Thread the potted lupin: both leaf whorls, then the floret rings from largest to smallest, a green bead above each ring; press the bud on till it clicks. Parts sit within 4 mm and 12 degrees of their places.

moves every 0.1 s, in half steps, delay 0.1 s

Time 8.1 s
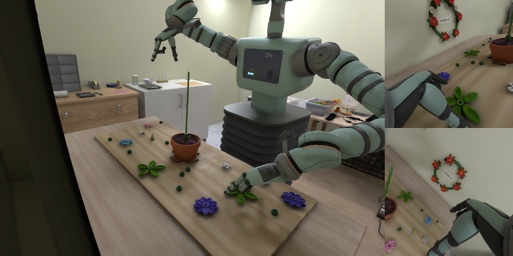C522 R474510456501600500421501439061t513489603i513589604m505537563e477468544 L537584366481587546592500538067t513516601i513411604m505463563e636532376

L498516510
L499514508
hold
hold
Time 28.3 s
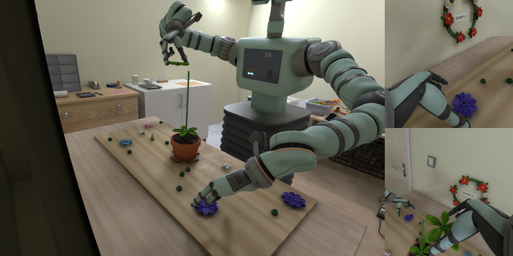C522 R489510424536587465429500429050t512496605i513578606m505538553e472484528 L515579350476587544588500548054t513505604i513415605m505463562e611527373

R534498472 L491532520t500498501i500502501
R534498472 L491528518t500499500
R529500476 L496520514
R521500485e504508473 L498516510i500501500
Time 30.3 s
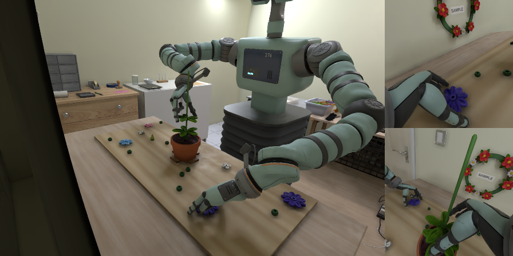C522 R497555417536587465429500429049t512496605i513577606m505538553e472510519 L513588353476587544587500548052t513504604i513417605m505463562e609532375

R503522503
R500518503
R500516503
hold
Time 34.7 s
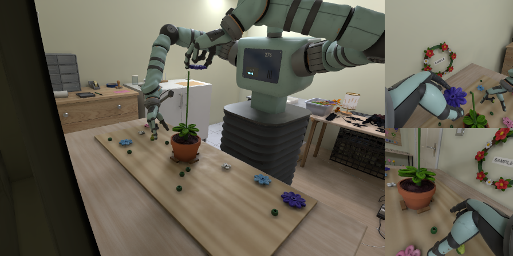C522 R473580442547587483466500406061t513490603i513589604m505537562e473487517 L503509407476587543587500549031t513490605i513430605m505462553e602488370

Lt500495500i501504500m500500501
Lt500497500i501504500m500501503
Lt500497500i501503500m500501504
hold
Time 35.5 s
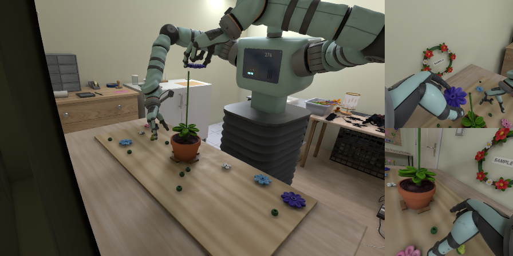C522 R474579442547587483466500406061t513490603i513589604m505537562e473487517 L503509407476587544587500549031t513490605i513430605m505463556e602488370

Lt500492499i501508500m500500498
Lt500494499i501506500
Lt500495500i501504500m500499500
R502498499 L504498502t500497500i500503500m500500502
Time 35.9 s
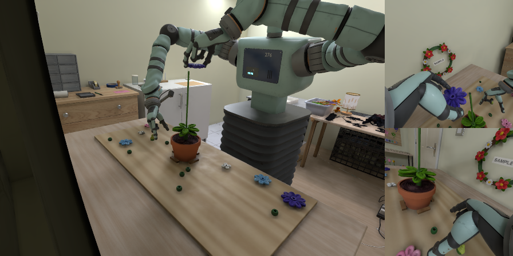C522 R474579442547587483466500406061t513490603i513589604m505537562e473487517 L503509407476587544587500549031t513490604i513430605m505463554e602488370

Lm500500503
L503498500m500501503
Lt500494500i500506500
Lt501491500i501509500m500500499
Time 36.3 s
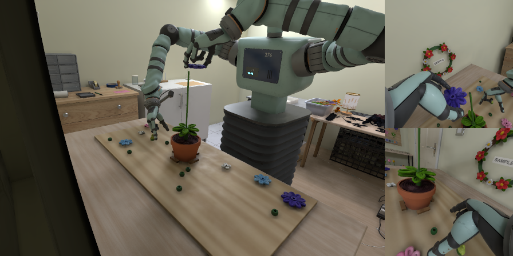C522 R474580441547587483466500406061t513490603i513589604m505537562e473487516 L503509407476587544587500549032t513491605i512429605m505464557e602488370

Rt500507502i500498501 Lt501489499i501511499m500500498
R504500502t500510499i499492502 L498498510
R506502501t500514494i500489497 L492500519m500500498
R507504499t500512488i500489494 L489502527t500491499i500508500m500500498
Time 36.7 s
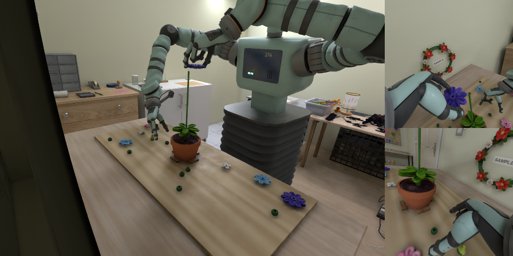C522 R474580441547587483466500406047t513500603i513582605m505537562e473487516 L502510408476587544587500549031t513490605i513430605m505463555e600488371

R507508499t500510488i500489487 L487502531t500494499i500505500m500499498
R510512500t500511492i500490489 L487500531t500495500i500504500m500499500
R514514499500498500500t500511496i500490493 L487500529t500497500i501503500m500500502
R516514497t501509498i501490497 L491500520t499498500i500503500m500500503
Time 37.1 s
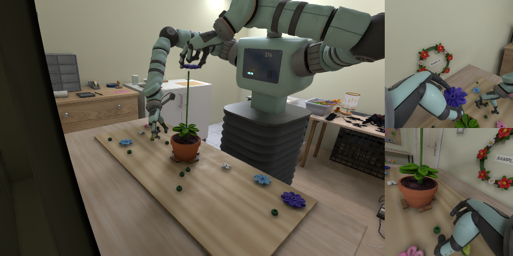C522 R476583440547587483466500406026t513513592i513567592m505537562e473490516 L499510415476587544587500549032t513490605i513430605m505463554e595488372

R513514497i501494499 L496502511t500496500m500501503
R512514498i501495500 L501504504t500493500i500507500
R509510498t500500499i500497500 L503506503t501489499i501510499m500500499
R507508499t500499500 L503510503t500488499i501512499m500500498
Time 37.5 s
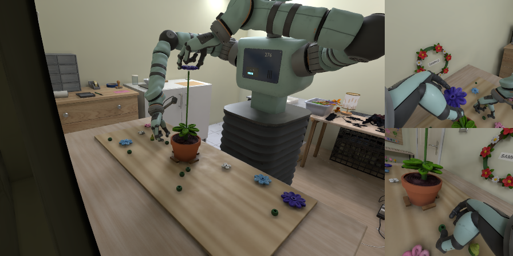C522 R478587440547587483466500406017t514519590i514560592m505537562e473493516 L498512416476587544587500549031t513490605i512430605m505463557e594488372

R507506499t500501500 L503514503
R506506501t499500500i500498499 L501524502t500491499i501509500m500500498
R506506501t500503499i501495498m500500498 L501540502t501493499i501506500
R506506501t501500500i500499500m500500501 L503562500t500495499i500505500m500499499
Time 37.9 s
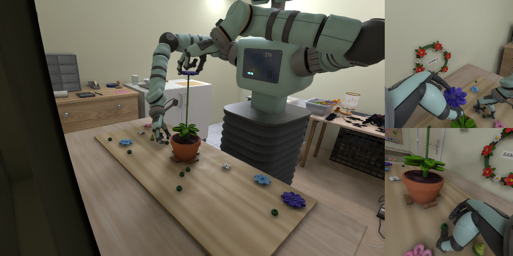C522 R479589439547587483466500406014t514519590i514556590m505537561e473496515 L498520416476587544587500549031t513490604i513430605m505463554e594492372

R506506501t501501500i500501501m500500501 L503578500t500496500i500504500m500500501
R504504502 L501588502t500497500i500503500m500500502
R504502502 L503590503m500500503
L503588503t500494500i500505500
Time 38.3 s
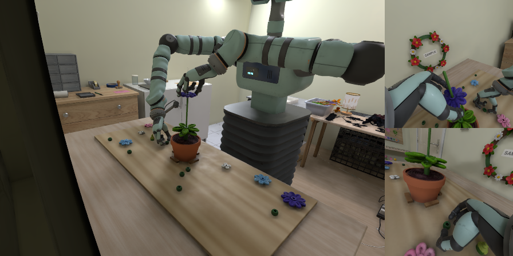C522 R479590439547587483466500406015t514520590i514558592m505537563e473497516 L498540416476587544587500549032t513491604i513429605m505463556e595504371

L501584502t501491499i501509499m500500501
R501498502 L503566500t501489499i501511499m500500498
L503548500t501489499
L503532503t500491500i500508500
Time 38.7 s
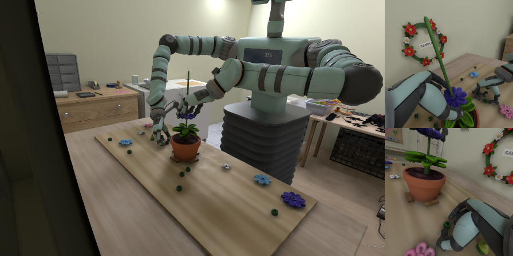C522 R479590439547587483466500406015t514520590i514558592m505537563e473497515 L498554416476586544587500549031t513490604i513430605m505463555e595514372

L503522503t500493500i500506500m500500498
L501518502t500495500i500504500m500500499
L501516502t500496500m500500501
L501508502m500500502
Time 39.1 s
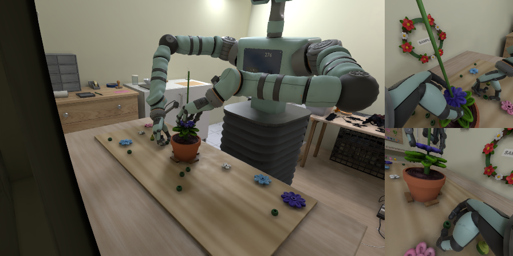C522 R479590439547587483466500406015t514520590i514558592m505537563e473497515 L498558416476587544587500549032t513490605i512430605m505463554e595517373

Lt500494499i501506500
Lt500491499i501508500
Lt500490499i501510500m500500499
Rt500502500i500498500 Lt500492500i500508500
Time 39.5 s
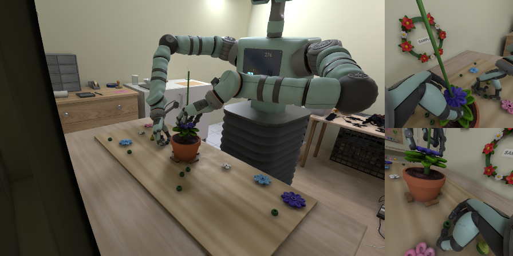C522 R479590439547587483466500406014t514520590i514558592m505537563e473497515 L498558416476587544587500549031t513490605i513430606m505463555e595517373

Rt500505500i500495500 Lt500497500i500503500
R504496502 L501498502t500501500i500499500m500500501
Ri501495500 Lt500502500i500498500m500500501
Rt500502500i501495500 L503498500t500502500i500498500
L511496488t500502500i500498500
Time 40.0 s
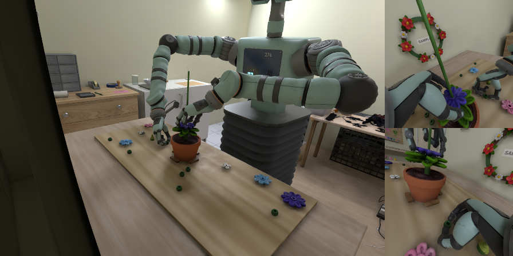C522 R480590439547587483466500406007t514525590i515553592m505537563e473497516 L498559416476587544587500549034t513492605i512428606m505463556e595518373

Rt500502500 L518494472t500506500i500495500m500500501
Rt500499500i500499499 L533492449t500511500i500490500m500500503
Rt500502499i500497498m500500498 L548492429t500512500i500490500m500500505e562468480
R503484500m500500497 L565498428
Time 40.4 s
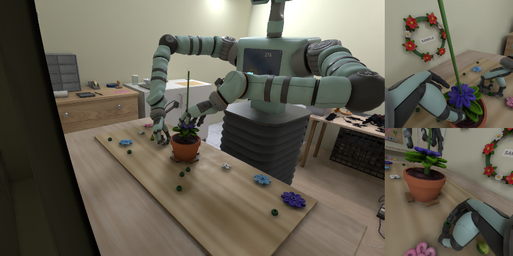C522 R480590439547587483466500406006t514525591i515551592m505537563e473497516 L503558408476587544587500549046t513500605i512420606m505463558e605513370

R503464500t501504499i501496499 L578510434m500500503
R503438500m500500497 L585518440m500500502
R504418499m500500497 L588520443
R508404494500506500500i500496498 L588522446
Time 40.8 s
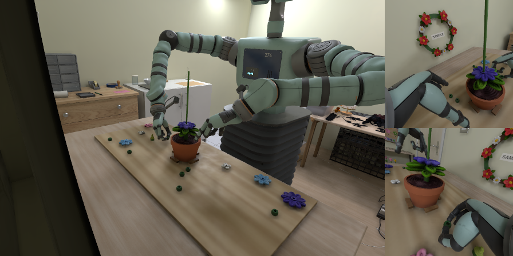C522 R480578439547587483466500406005t515525590i516550592m505537558e473486517 L523561391475586544587500549054t513506605i512416605m505463562e625508368

R511398488500512500500t500504498m500500497 L586524445
R511396485500516500500 L586524445
R511396485500518500500 L586522445
R511396485500520500500i501495498m500501498 L588522446
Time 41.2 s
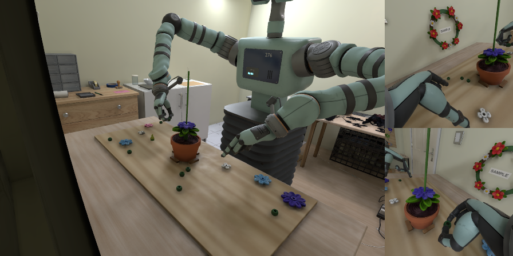C522 R481559436545587479457500410005t515526590i515550592m505537556e478469520 L540566380475586544587500549054t513506605i512416605m505463562e641500372

R513396484499520498500 L588522446
R514398483499518498500 L586522445
R516398482500518500500 L586522445497502500500
R519400479500518500500 L583522447
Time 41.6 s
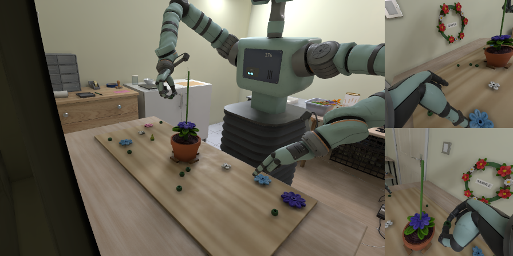C522 R484534431541587471443500418005t515526590i515550592m505538554e489450519 L561573366475587543587500549054t513506605i512416605m505463562e652498376

R524402475500518500500e597416464 L577520452
R530414467500518500500e589436466 L562514465e527514514
R535428464500516500500e575456472 L542508479e520516512
R531452469500512500500e557474474 L521502491e509512505
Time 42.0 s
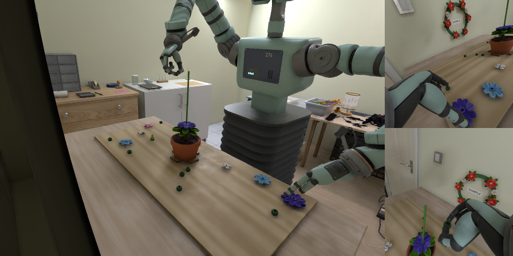C522 R490517424537587467434500425005t515526590i515550592m505538554e508435513 L574576358475587543587501549054t513506605i512416605m505463562e659500380

R525474477500508500500e539486475 Le503506500
R514488489
R504496499499502498500
hold
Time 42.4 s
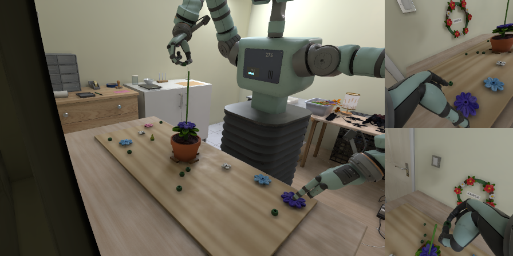C522 R494512419535587465430500429005t515526590i515550592m505538554e514433510 L575577357476587543587500549054t513506605i512416605m505463562e659500380

hold
hold
hold
hold
hold
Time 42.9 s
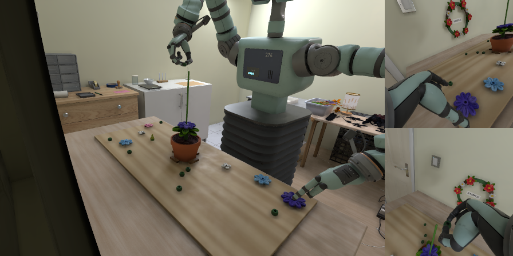C522 R494512420536587465430500429005t515526590i515550592m505538554e513433510 L575577357476587543587500549054t513506605i512416605m505463562e659500380

hold
R499496506 L498496504
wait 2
R500498503
hold
L501498504
R506498498 L499506508
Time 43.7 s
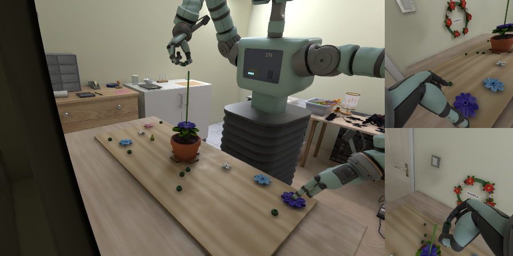C522 R494512420536587465430500429005t515526590i515550592m505538554e513433510 L575577357476587543587500549054t513506605i512416605m505463562e659500380

R512500493 L494514515
R515502487 L491524520e500532500
R517502486 L489530522
R515502490 L492528519
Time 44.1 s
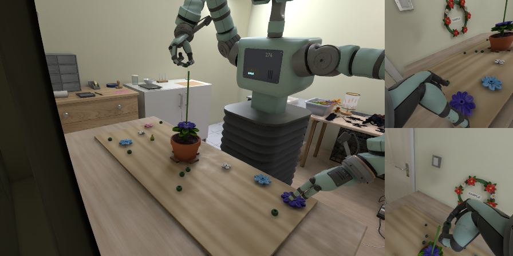C522 R496513417536587465430500429005t515526590i515550592m505538554e515434507 L573582360476587543587500549054t513506605i512416605m505463562e659506380

R509502495 L494520515
R503504500 L496514511
R500506503 L498512507
R501510504 L498506504
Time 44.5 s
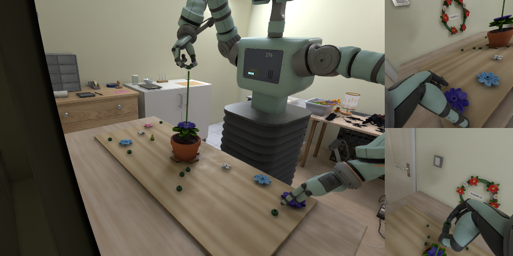C522 R498515415536587465430500429005t515526590i515550592m505538554e514434506 L572587362476587543587500549054t513506605i512416605m505463562e659509380

R501514504 L500500503
R500524503
R500538503
R500556503
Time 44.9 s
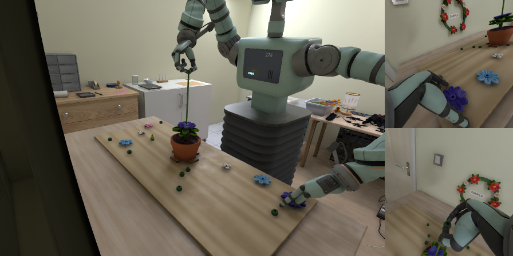C522 R498519416536587465430500429005t515526590i515550592m505538554e509438505 L572588362476587543587500549054t513506605i512416605m505463562e658510380

R501574504e422566497
R501584504e409588500
R498586504e413598501
R501584504e428602497
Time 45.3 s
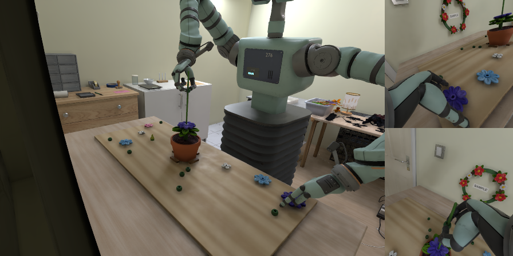C522 R498537416536587465430500429005t515526590i515550592m505538554e491455505 L572588362476587543587500549054t513506605i512416605m505463562e658510380

R501578504e442596501
R501560504e462576498
R500540503e479550497
R503528503
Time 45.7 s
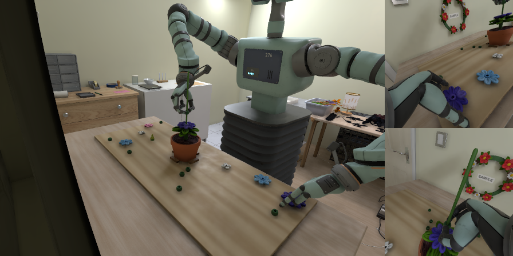C522 R498553416535587465430500429005t515526590i515550592m505538554e482471505 L572587362476587543587500549054t513506605i512416605m505463562e659510380

R503522503
R500516503 L500496503
R500514503e493522501
R500508503e494518499
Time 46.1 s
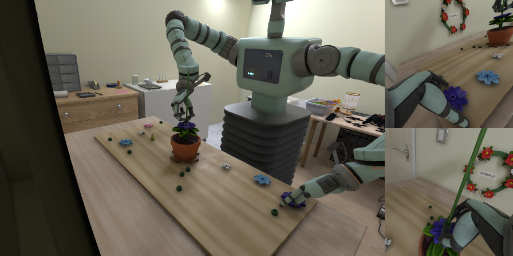C522 R498557416536587465430500429005t515526590i515550592m505538554e480476505 L572588362476587543587500549054t513506605i512416605m505463562e658510380

Re499506498
R501498504
hold
Rt500503499i501496498 Lt500498500i500501500
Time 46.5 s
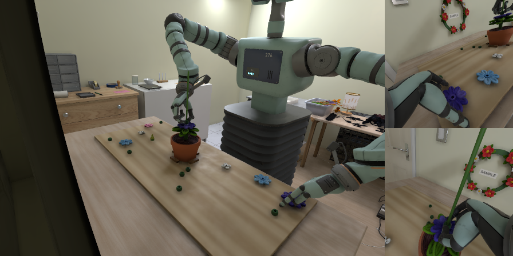C522 R498558416536587465430500429005t515526590i515550592m505538554e480477505 L572588362476587543587500549054t513506605i512416605m505463562e658510380

Rt500501500i500498500 Lt500493500i500506500
R500498503t500499500i500501500 Lt499489500i500510500
Lt499489500i500510500
R500498503t500498500i500502500 Lt499489500i500509500
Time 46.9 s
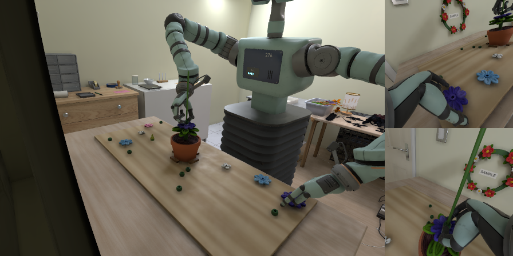C522 R498558416536587465430500429007t515525590i515551592m505538554e480477505 L572587362476587543587500549042t513498605i513425606m505463562e658510380

R492496512t500497500i500502499 L501498502t499496500i500503500
R478494523t499494500i499506499m500500501e488504526 Lt500493500i501506500m500500498
R457496533t499494500i499508499m500499504e479512543 Lt500490500i501510500m500500497
R440502537500502500500t499497500m500500505e477516550 L500496503t499490500
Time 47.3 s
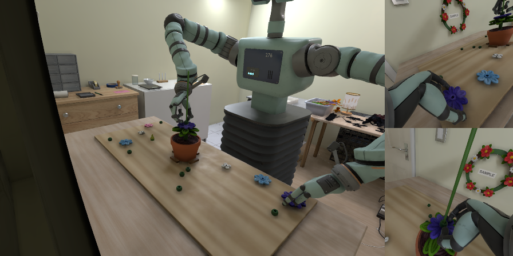C522 R494558419536587465430500429013t514520590i515555591m505538555e477478511 L572587362476587543587500549039t514496605i513427606m505463561e658510380

R425516528500510500500m500500505e479532538 L500484503t499488500i500511500m500500497
R415532513500518500500t500501500m500500504 L498466504
R411540505500520500500m500499503 L492442506m500500497
R410542504500522500500 L483424511t501489499
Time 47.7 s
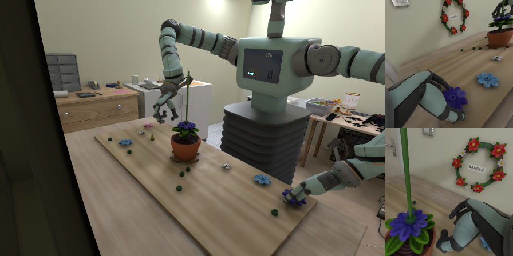C522 R475565423532587461422501437017t514519590i514560591m505537561e474486516 L571581363476587543587500549036t513494605i513429606m505463557e659504380

R409542502498522501500m500500501 L465416521
R409544502500522503500 L449420532i501510499m500500498
R413542504501522502500 L438424538
R422536502500520500500 L434428539
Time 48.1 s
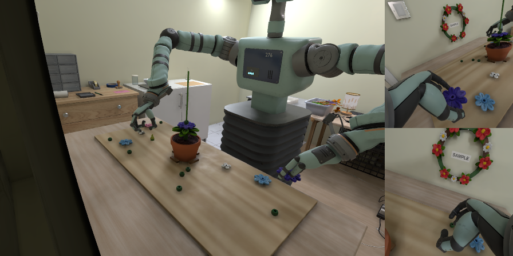C522 R454575423525587457413501450017t514519590i514560591m505537562e473494514 L561564368476587543587500549034t513493604i513430606m506463555e655493378

R442526501498516501500 L432428540m500500498
R463516502500510503500 L432430540
R481508502 L435430540
R494500502498502501500 L434428539t500487499i501512499m500499499
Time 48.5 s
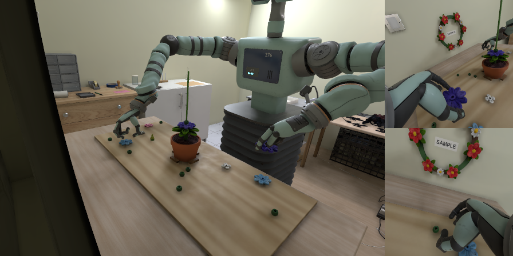C522 R445579423522587455410500457017t514519590i514560591m505537562e474499511 L548551375476587543587500548033t514492604i513431605m506463553e649493375

L432428540
L432430540
L434430539t500491499i500509499
L434430539t500492500i500508500
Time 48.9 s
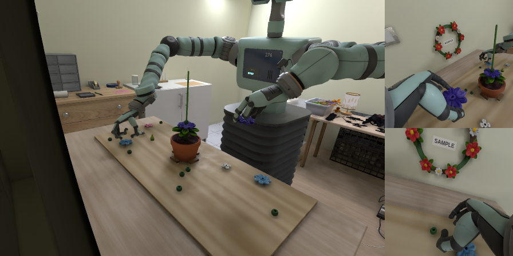C522 R445580423521587455409500458017t514519590i514560591m505537562e474499511 L533536384476587543587500548032t513491604i513431605m505462553e636496370

L433430542t500494500i500506500m500500501
L433432545501500502500t500495500i500505500m500501502
L436434548m500501503
L438436551t500492499i501508499
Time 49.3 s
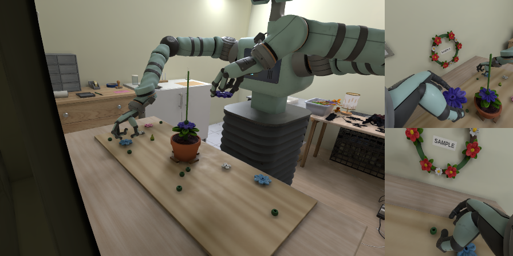C522 R444580423521587455409500457017t514519590i514560591m505537562e474499511 L516520394476587544588500548033t513492604i512431605m505463554e619495368

L441444554t500488499i501512499m500500501
L448452556m500499499
L461468547t500490499i501510499m500499498
L477480535t500492500i501507500
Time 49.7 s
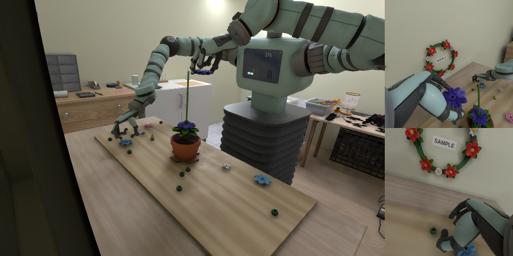C522 R444580423521587455410500457017t514519590i514560591m505537562e474499511 L505511404476587544588500548032t513492604i512431605m505462555e603491370

L492490519t500494500i501505500
L501496507t500495500i500504500m500501501
Lm500501503
Lt500493500i500507500
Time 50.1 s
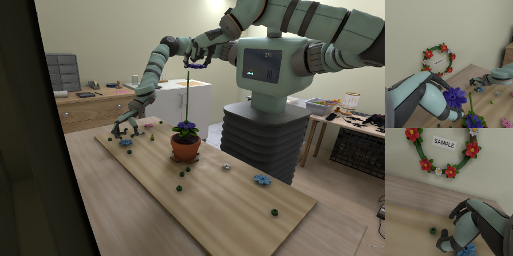C522 R444580423521587455410500457017t514519590i514560591m505537562e474499511 L503509407476587543587500549033t513492604i513431605m505463554e601490370

Lt500488499i501512499m500500501
Lm500500498
hold
Li501511499m500500498
Lt501491499i501509499m500499498
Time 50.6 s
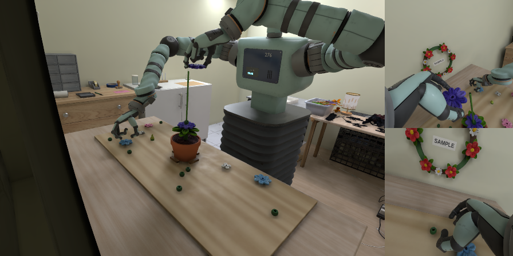C522 R444580423521587455410500457017t514519590i514560591m505537562e474499511 L503509407476587544587500548032t513491604i513431605m505462553e601490370

Lt500493500i500506500m500499499
Lt500495500i500505500m500500501
Lt500496500i500504500m500501503
R504498502 Lt500495500i501505500m500501503
R506498501 Lt500490499i501510499
Lt500488499i501512499m500500499
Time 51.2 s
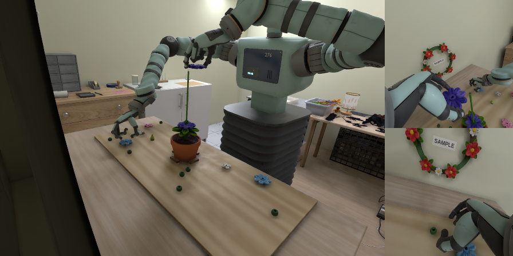C522 R445580423521587455410500457017t514519590i514560591m505537562e474499511 L503509407476587544587500548033t513492605i512431606m505463556e601490370

Lt500487499
Lt500489499i501511499m500500498
Lt500491499i501509499m500499498
R503500500 L501498507t500494500i501506500m500499499
R506510495 L496500514t500495500i501504500m500500501
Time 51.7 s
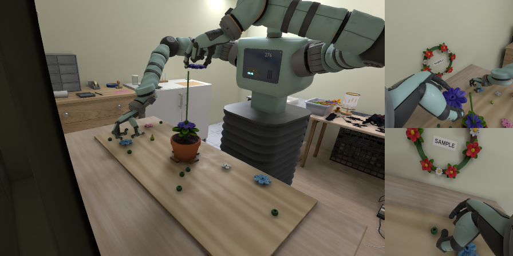C522 R445580423521587455410500457017t514519590i514560591m505537562e474500511 L503509407476587544587500549032t513492604i512431605m505462553e601490370

R510520487 L491500523t500496500i500503500m500501503
R512528483 L486500530t500495500i500505500m500501503
R512530483 L484500531t500491499i500509499
R510524487 L486500530t501488499i501512499m500499499
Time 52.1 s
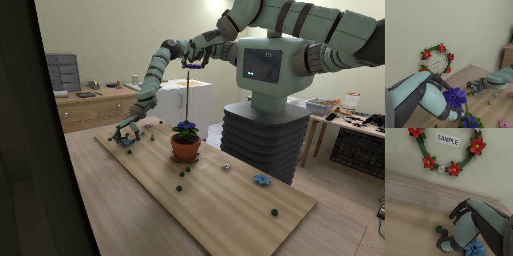C522 R447585419521587455410500457017t514519590i514560591m505537562e476506507 L500510412476587544587500548033t513492605i512430606m505463556e596490371

R506518492 L490500526t501487499
R506516498 L494500518t500489499i501511499m500500498
R504510499 L498502510t500491499i501509499m500500498
L501504504t500493500i501507500
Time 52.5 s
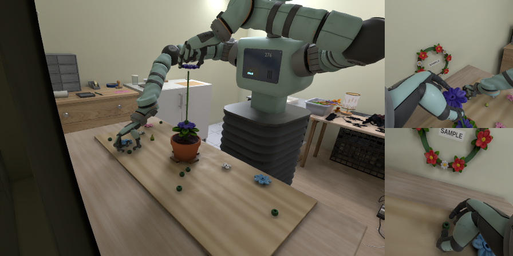C522 R448590417521587455410500457017t514519590i514560591m505537562e477510505 L498511416476587543587500548032t513491604i512431605m505463555e593490372

L501508502t500495500i500505500m500499500
L501512502t500496500i500504500m500500502
L501518502t500495500m500501503
L501528502t500492499i501508499m500501502
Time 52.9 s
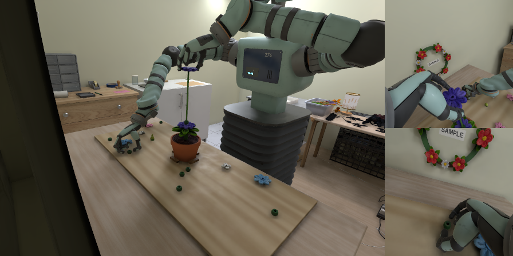C522 R448590417521587455410500457017t514519590i514560591m505537562e477510505 L498514416476587544587500549033t513492605i512431605m505462555e593492372

L503544503t500488499i501512499m500500499
L503564503
L503578503t501489499i501510499m500500498
L503582500t501492500i501507500m500500498
